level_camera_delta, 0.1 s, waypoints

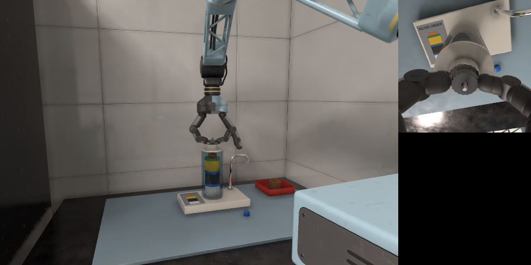R 48 168 958, 0 100 0, 100 0 -2, 29, tips 0 -28 158, 30 95 176, 0 25 160, -30 95 176. Camera 415, 0 13 99, 100 1 0

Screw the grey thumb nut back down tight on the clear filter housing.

R500500500500458500506t500496500i500501500m500503500r500500500
